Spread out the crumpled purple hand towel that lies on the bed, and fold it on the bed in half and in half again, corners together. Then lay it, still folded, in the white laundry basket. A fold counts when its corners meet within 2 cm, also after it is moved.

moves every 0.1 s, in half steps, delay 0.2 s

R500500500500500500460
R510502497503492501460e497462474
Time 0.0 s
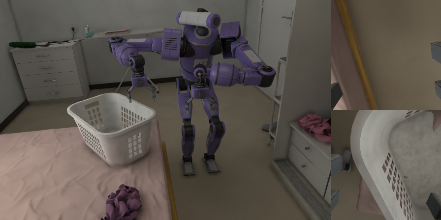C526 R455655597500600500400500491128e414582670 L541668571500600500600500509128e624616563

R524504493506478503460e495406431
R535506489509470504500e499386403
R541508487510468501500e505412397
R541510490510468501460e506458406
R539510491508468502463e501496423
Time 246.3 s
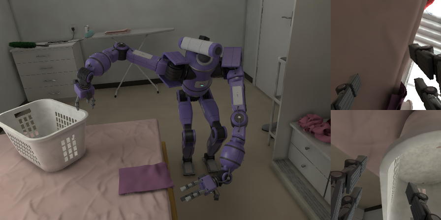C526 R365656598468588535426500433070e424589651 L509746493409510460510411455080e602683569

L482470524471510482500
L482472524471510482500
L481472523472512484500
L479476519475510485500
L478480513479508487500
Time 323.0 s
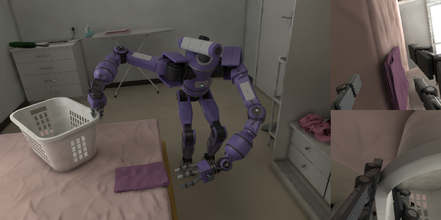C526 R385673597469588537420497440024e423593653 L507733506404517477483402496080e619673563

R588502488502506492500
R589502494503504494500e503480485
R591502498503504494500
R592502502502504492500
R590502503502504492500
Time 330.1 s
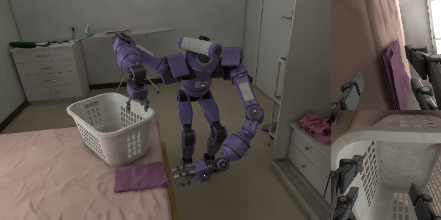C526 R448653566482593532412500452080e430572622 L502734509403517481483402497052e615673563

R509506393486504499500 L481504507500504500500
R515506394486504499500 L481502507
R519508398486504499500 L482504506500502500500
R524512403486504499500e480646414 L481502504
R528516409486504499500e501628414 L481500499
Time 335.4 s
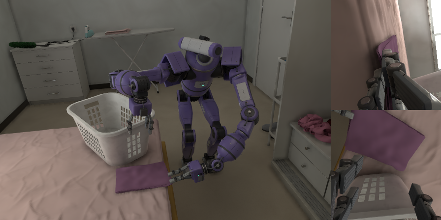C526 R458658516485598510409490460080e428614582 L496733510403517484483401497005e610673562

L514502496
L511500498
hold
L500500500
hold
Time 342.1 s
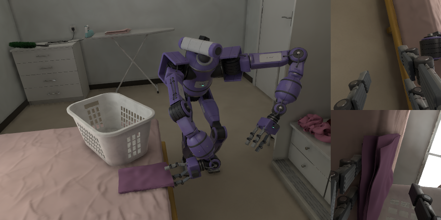C526 R492731516403517486483401498080e510649541 L613710542438566459429430494050e688608612

R500484500
R499482498
R500484500
R500490500
hold
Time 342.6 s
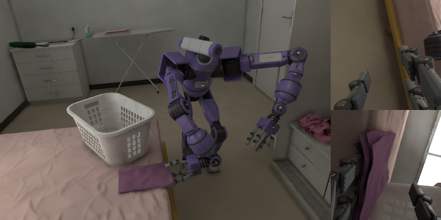C526 R493726516403517486483401498080e508645540 L613710542438566459429430494050e688608612

R500500500
hold
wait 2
R503504501500500500489
R504508500500500500478
R504512500
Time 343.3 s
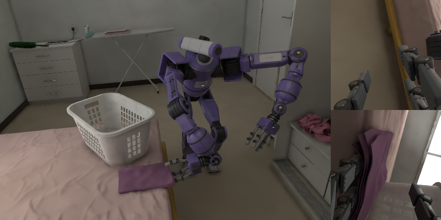C526 R493726517402517486483401498080e508645540 L613710542438566459429430494050e688608612

R504512500500500500467
R503512501
R500512500500500500463
R500512500
R500512500500500500489
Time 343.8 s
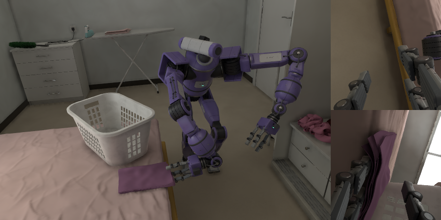C526 R494729517402517486483401498038e510648541 L613710542438566459429430494050e688608612

R500512500
R500512500502500499490
R500510500e508504502
R497508499
hold
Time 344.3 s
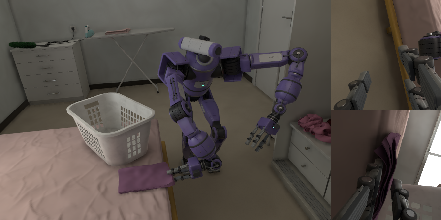C526 R494732517402517486483401497019e511650541 L613710542438566459429430494050e688608612

hold
R500500500
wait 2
R500502500500500500488
R500504500
R500506500
hold
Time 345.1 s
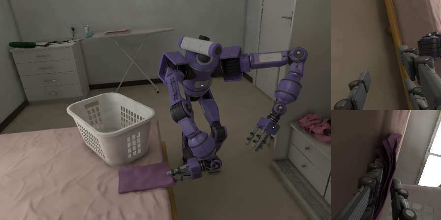C526 R493733516402517486483401497019e512651542 L613710542438566459429430494050e688608612

R498502501
R498502501500500500485
hold
hold
hold
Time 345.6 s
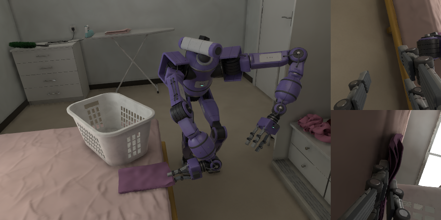C526 R493734517402517486483401497005e512652542 L613710542438566459429430494050e688608612

hold
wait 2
R498482497500500496500
R497464495500500488500
R496454493503500485500
R495454496504500486500
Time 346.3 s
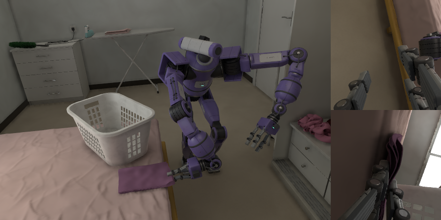C526 R493730516403521486479402497005e508647540 L613710541438566459429430494050e688608612

R493454492502500487500e467436487
R492452491503502485500
R491448489502502480500
R487444486503502477500
R485442486503500477500
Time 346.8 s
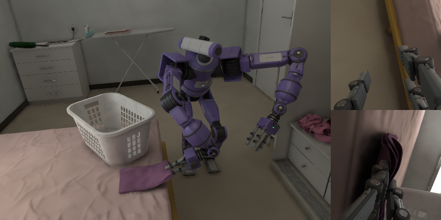C526 R491717514408536486464407495005e497629537 L613710541438566459429430494050e688608612

R484442484504500479500
R484442484504500479500e440432516
R484440484503502477500e439434522
R484440484503502477500e439438526
R484440484503500477500e441444530
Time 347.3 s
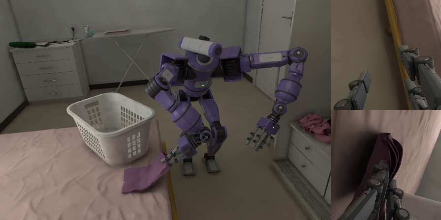C526 R487701510418555488445417492005e480610541 L613710542438566459429430494050e688608612

R482442485503500477500
R479442484503500477500
R477444484503502477500
R475444485502502476500
R472446484503502473500
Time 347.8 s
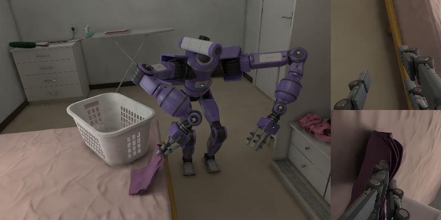C526 R481685505432572490428431490005e463597551 L613710542438566459429430494050e688608612

R470446485503504473500
R471446482502504476500e451478547
R472446484502502476500
R472446484502502476500e457498541
R470446485501504474500e459506538
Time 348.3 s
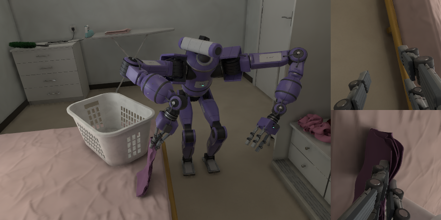C526 R474670501451587493413451491005e448591563 L613710541438566459429430494050e688608612

R472448488502504476500
R475448489500506477500
R478448490499508478500
R478448490499510478500
R479448492499510478500
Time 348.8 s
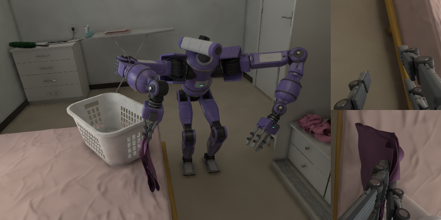C526 R467655498473596496404472495005e439592572 L613710542438566459429430494050e688608612

R480448493499510478500
R480448493499510478500
R481454495498510480500
R489472497498506489500
hold
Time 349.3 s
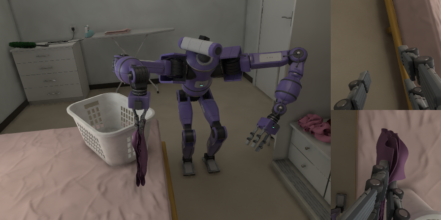C526 R461641496493600496400493504005e436591577 L613710542438566459429430494050e688608612

hold
hold
hold
hold
hold
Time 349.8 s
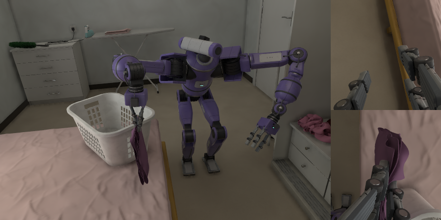C526 R461640496493600496400494505005e436591577 L613710542438566459429430494050e688608612

R499500498501500497500
hold
hold
R500498500
R501492502e497508499 L500494500
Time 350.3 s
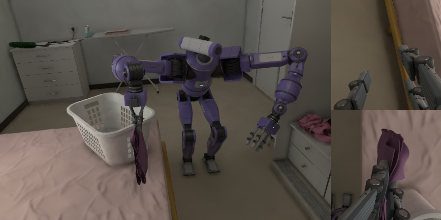C526 R461640495494600496400495505005e436591577 L613710542438566459429430494050e688608612

R501480502e498506497 L500482500e501486506
R499468503500500500500e499492498 L500466500e501474509
R498456501498500501500e502478499 L500456500e500464512
R500448500e503478498 L500448500e499460514
R500456500e505480497 L500456500e501464509
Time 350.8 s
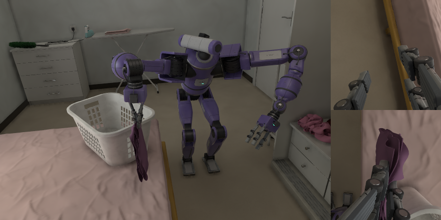C526 R461633496494600495400494505005e436589576 L613703541438566458429430494050e688602614

R500466500e504476500 L500464500e500468504
R500466500e503472501 L500466500e499468505
R500460500e504470500 L500462500e499466505
R500458500e504468500 L500460500e499464505
R500460500e505468501 L500460500e499462505
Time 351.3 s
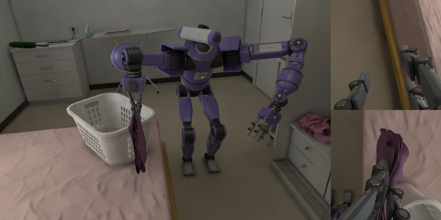C526 R461622496494600495400494505005e437582576 L613692541438566459429430494050e688593616

R500464500e504470500 L500462500e499466505
R500462500e506472499 L500460500e499464505
R500464500e506474499 L500464500e499466503
R500468500e505476497 L500468500e499470503
R501466497e506476499 L500468500e500470504
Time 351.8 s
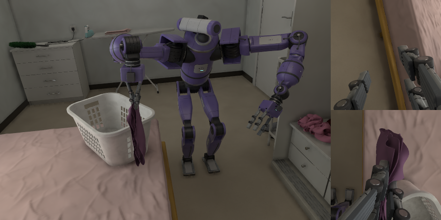C526 R460611496494600495400494505005e439574575 L613681541438566458429430494050e687583617

R502464499e507476496 L499464498e500470504
R500466500e507482496 L500464500e500472504
R500470500e509486495 L501468502e501474506
R499474498e510492494 L500474500e501480506
R501484497e509498495 L498484501e502490503
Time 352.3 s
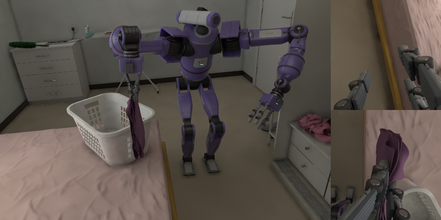C526 R460602496494600495400494505005e441569575 L613672541438566459429430494050e687575619

R500496500e504502495 Le502496503
L500500500
R500502500502500499500
hold
hold
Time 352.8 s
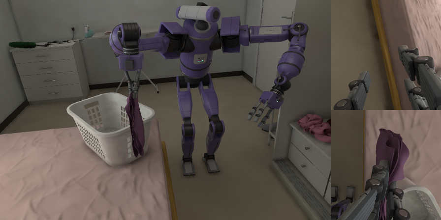C526 R461601495494600496400494505005e442569574 L613670542438566459429430494050e687574620

hold
hold
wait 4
R491476512497510502500e487480514
R483452526492520502500e477456532
R478440534491524501500e472454539
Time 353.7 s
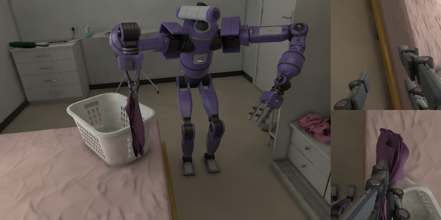C526 R460599496493600496401493508005e441567575 L613670541438566459429430494050e687574620

R478446534493526500500e479466531
R479452531494526501500
R479458535494524501500 L500502500
R478460541494524501500
R476466546496524500500
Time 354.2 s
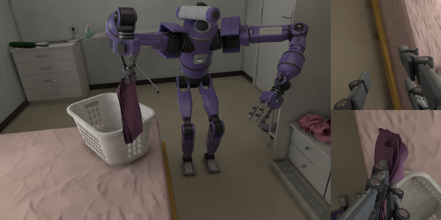C526 R454585505490599489405494531005e435559584 L613670541438566459429430494050e687574620

R478478550499526498500
R477486553499526498500
R477488555499526498500
R476488558498526497500
R476488558498526497500
